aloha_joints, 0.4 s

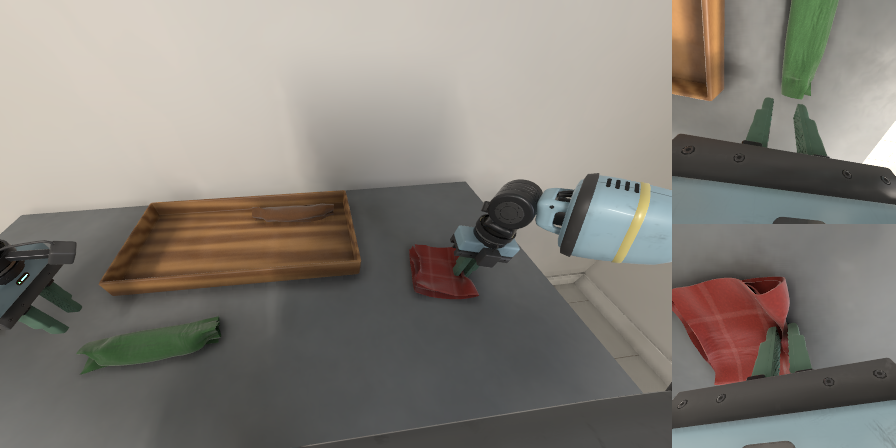R joints 108 62 -105 102 88 -68 52, 476 -346 14, 3 9 -100, -22 -97 -10, 11. L joints 98 78 -77 115 88 -91 -54, 407 412 111, 0 0 -100, -100 1 0, 26. Torso joints 453. Base. Head -7 45. Camera 167 -9 511, 71 -9 -70, -12 -99 0
[1.707, 1.363, -1.344, 2.011, 1.533, -1.595, -0.941, 0.23, 1.888, 1.089, -1.834, 1.780, 1.536, -1.193, 0.915, 0.10, 0.453, 0.000, 0.000, 0.000, -0.120, 0.779]

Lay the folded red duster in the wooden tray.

[1.708, 1.360, -1.344, 2.008, 1.533, -1.596, -0.941, 0.23, 1.883, 1.081, -1.839, 1.772, 1.528, -1.196, 0.918, 0.04, 0.452, 0.000, 0.000, 0.000, -0.118, 0.779]
